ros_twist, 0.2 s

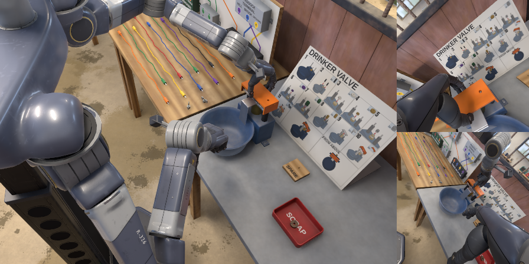R 362 -70 233, 0 0 -100, 72 70 0, 96, tips 16 -12 123, 24 105 124, 6 106 126, -10 40 66, -21 40 59. L 617 152 204, 1 -3 -100, -97 -24 -1, 53, tips 15 -11 124, 24 -78 125, 7 -78 125, -10 -42 56, -22 -41 51. Base. Camera 215 -581 978, 15 61 -78, 97 -25 -1

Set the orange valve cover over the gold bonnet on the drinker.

right_twist: {linear: {x: 0.000, y: 0.000, z: 0.000}, angular: {x: 0.00, y: 0.00, z: 0.00}}
right_gripper: {position: 0.096}
right_thumb: {thumb_x: 0.000, thumb_y: 0.000, thumb_z: 0.000}
right_index: {index_x: 0.000, index_y: 0.000, index_z: 0.000}
right_middle: {middle_x: 0.000, middle_y: 0.000, middle_z: 0.000}
right_ring: {ring_x: 0.000, ring_y: 0.000, ring_z: 0.000}
right_little: {little_x: 0.000, little_y: 0.000, little_z: 0.000}
left_twist: {linear: {x: -0.005, y: -0.009, z: 0.001}, angular: {x: 0.00, y: 0.00, z: 0.00}}
left_gripper: {position: 0.038}
left_thumb: {thumb_x: 0.007, thumb_y: -0.003, thumb_z: 0.001}
left_index: {index_x: 0.005, index_y: 0.002, index_z: 0.002}
left_middle: {middle_x: -0.003, middle_y: 0.000, middle_z: 0.005}
left_ring: {ring_x: 0.000, ring_y: 0.000, ring_z: 0.000}
left_little: {little_x: 0.000, little_y: 0.000, little_z: 0.000}
cmd_vel: {linear: {x: 0.000, y: 0.000}, angular: {z: 0.00}}
